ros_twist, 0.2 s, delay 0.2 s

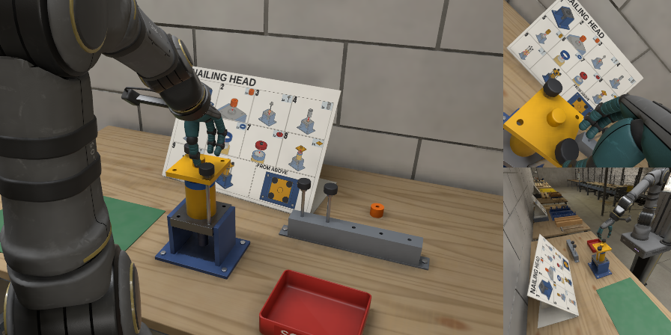R 462 78 247, 0 0 -100, 99 -11 0, 38, tips 12 14 105, 20 65 105, 5 65 106. Base. Camera -174 -268 605, 82 33 -47, 38 -92 0

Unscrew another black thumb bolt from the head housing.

twist: {linear: {x: 0.001, y: -0.002, z: -0.048}, angular: {x: 0.00, y: 0.00, z: 0.00}}
gripper: {position: 0.029}
thumb: {thumb_x: -0.001, thumb_y: 0.022, thumb_z: 0.000}
index: {index_x: 0.000, index_y: -0.024, index_z: 0.000}
middle: {middle_x: 0.000, middle_y: -0.030, middle_z: 0.000}
cmd_vel: {linear: {x: 0.000, y: 0.000}, angular: {z: 0.00}}
